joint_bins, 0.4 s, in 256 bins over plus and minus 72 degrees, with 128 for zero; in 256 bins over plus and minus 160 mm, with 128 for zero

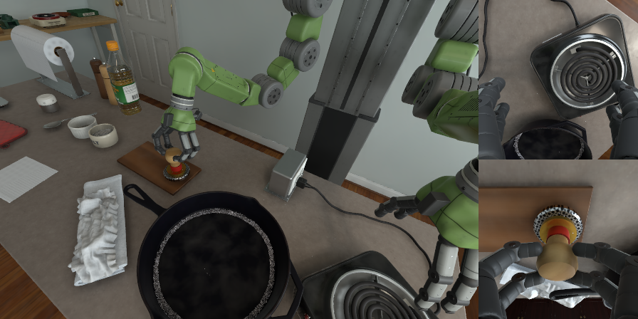R joints 23 -7 45 83 145 125 26, 539 -349 79, 37 1 -93, -2 100 0, 32, tips 20 -24 131, 18 23 131, -18 22 131, -18 -24 131. L joints 2 10 80 27 110 159 -45, 569 214 190, 0 0 -100, 89 46 0, 126, tips 18 74 147, 18 -74 147, -18 -74 147, -18 74 147. Torso joints 790. Base. Camera 871 50 523, -66 -36 -67, -52 85 6

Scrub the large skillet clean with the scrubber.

128 128 126 128 129 126 129 34 128 128 128 128 128 128 128 128 128 128 128 128 128 129 127 128 128 128 128 255 128 128 128 128 128 128 128 128 128 128 128 128 128 128 128 128
